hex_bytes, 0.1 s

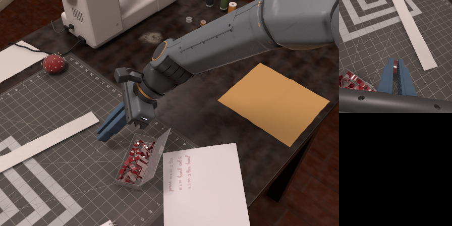R -162 722 535, -64 76 -13, -19 1 98, 9. Camera 1682, 0 77 64, 100 0 0

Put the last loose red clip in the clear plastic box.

7B972778F7A97C18A3F00
